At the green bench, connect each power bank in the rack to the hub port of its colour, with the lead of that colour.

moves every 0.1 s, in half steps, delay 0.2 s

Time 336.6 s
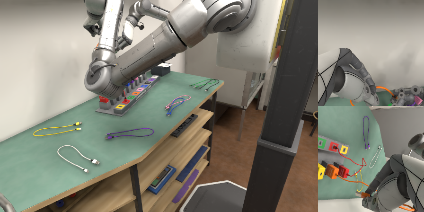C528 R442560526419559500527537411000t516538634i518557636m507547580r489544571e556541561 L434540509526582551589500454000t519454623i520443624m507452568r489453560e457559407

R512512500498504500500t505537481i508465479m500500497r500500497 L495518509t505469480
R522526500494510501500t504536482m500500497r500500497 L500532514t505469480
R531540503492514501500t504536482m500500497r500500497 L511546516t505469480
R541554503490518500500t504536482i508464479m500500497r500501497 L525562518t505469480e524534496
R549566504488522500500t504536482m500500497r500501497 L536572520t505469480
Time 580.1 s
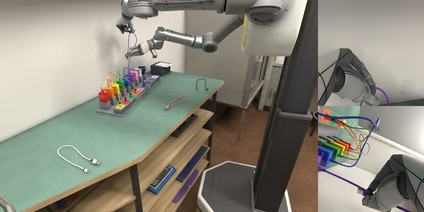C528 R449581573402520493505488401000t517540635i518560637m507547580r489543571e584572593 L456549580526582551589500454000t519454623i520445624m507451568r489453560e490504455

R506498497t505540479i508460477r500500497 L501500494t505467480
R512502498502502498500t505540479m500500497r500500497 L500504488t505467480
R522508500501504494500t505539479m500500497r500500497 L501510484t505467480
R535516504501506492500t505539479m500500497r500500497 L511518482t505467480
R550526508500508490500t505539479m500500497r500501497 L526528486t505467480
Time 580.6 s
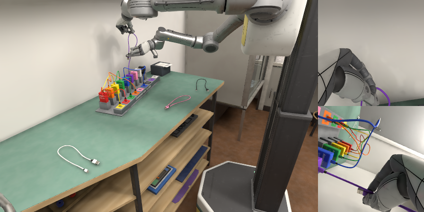C528 R451581573402521494503488401000t517542634i518559636m507547575r489543567e585572594 L456550579526582551589500454000t519454623i520445624m507451568r489453560e490505455

R563532512502512486500t505539479m500500497r500501497e559500529 L539538490t505467480
R571538513501514482500t505538479m500500497r500501497 L547544492t505467480
R577542514501514482500t505538479m500500497r500501498 L552548494t505467480
R577546512501514480500t505538479m500501497r500501498 L552552496t505467480
R571546511503516479500t505538480r500502499 L548554494t505467480
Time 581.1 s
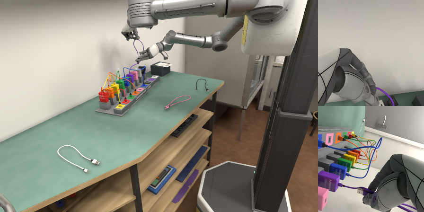C528 R467591577406534504491489401000t517542634i518559636m507548570r489544562e601572601 L464560577526582551589500454000t519454623i520445624m507451568r489453560e489512450

R562548510502518477500t505538480 L541558491t505467480e508546499
R556552509502518475500t505537480 L533566493t505466480e511546502
R550554508502518475500t505537480i509458476 L527568493t505466480
R542554507502516475500t504535481 L522562500t505467479
R534552509500514478500t504533482i510454475 L518550509500500500500t505467479
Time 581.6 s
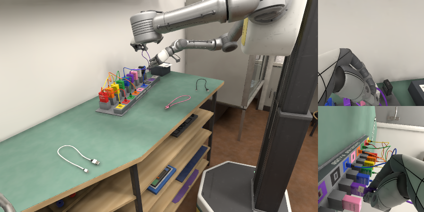C528 R483606581417553519474494404000t518546633i517563637m507549568r489546561e617575602 L475577575526582551589500454000t519454623i520444624m507451568r489453560e491526449

R520546513501512480500t504533482 L508540511t505467479
R510538513501508482500t504531482i510451474 L498532511t505466480
R504528512500502486500t503529483 L487518510t505466480
R500520512500500490500t503527484e478498502 L486508510t505467480
R502514512t503527484 L489502508t505467479
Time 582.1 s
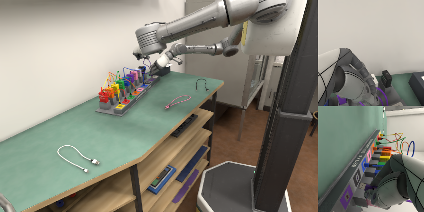C528 R485616583430565528462498408000t519553631i516569638m507549568r489546561e617581596 L476590578527582551589500454000t519454623i520444624m507451568r489453560e495536452

R503510508t503527484 L492500503t505467479
R507510505501498496500t503528484 Lt505466479
Rt503528484 Lt505466480
Rt503528483 Lt505466480
Rt503528483 Lt505467479
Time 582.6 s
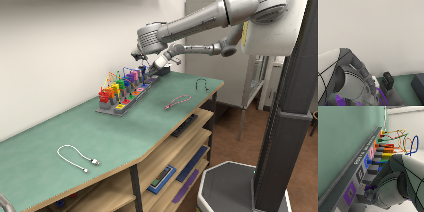C528 R483618585432567528461499408000t519552632i516569638m507549568r489546561e613581595 L473591579526582551589500454000t519454623i520444624m507451568r489453560e496537454

Rt503528483 Lt505467479
Rt503528483 Lt505467479
Rt503528483 L504496499t505466480
Rt503528483 Lt505466480
Rt503528483 L502496500t505466479
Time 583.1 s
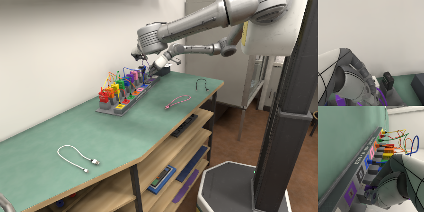C528 R483618585432568528461499408000t519552632i516569638m507549568r489546561e613580596 L473591579526582551589500454000t519454623i520444624m507451568r489453560e496537454

Rt503528483 Lt505467479
Rt503528483 Lt505467479
R506502499t503528483 Lt505467479
Rt503529483 Lt505466480
Rt503529483i509454477 Lt505466480
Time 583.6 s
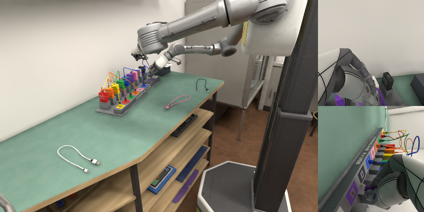C528 R484619586432568528461500408000t519551632i516567638m507549568r489547561e613580596 L473591580526582551589500454000t519454623i520445624m507451568r489453560e496537455

Rt502520489i508461483m500500502r500499502 Lt505466479
Rt499502498i503481493m500499505r500498507 Lt505467479
Rt498489502i501498498m500497509 Lt505467479
Rt498490501i500502498m500499509r500499506 Lt505466479
Rt499491501r500499505 Lt505466480
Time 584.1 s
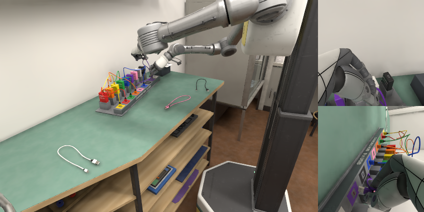C528 R484619586433568528461500408000t518544633i517562637m507548571r489545565e614580596 L473591580526582551589500454000t519454623i520444624m507451568r489453560e496537454

Rm500500503 Lt505466479
Rt500499500i500502500m500500502 Lt505467479
Rt500499500i500504500 Lt505467479
Rt499496500i499508500 Lt505466479
Rt499492500i499512500 Lt505466480
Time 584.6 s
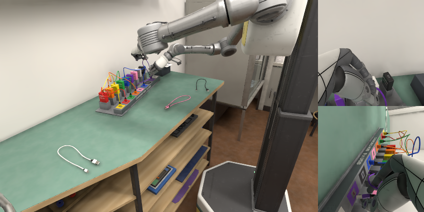C528 R484619586432568528462500408005t516535634i517565635m507547580r489543571e613580596 L473591580526582551589500454000t519454623i520444624m507451568r489453560e496537454

Rt499491500i499513499 Lt505466479
Ri499511499 Lt505467479
Lt505467479
Lt505466479
R508496497i500499501 L500494498t505466480
